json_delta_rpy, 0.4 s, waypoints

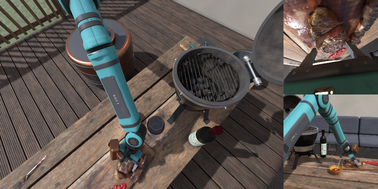R 926 -421 45, 17 -58 -80, 96 28 0, 95. Camera 997 -310 794, -37 26 -89, 67 74 -6

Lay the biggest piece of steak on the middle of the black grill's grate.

{"arm": {"position": {"x": 0.3, "y": -0.6, "z": -10.8}}}
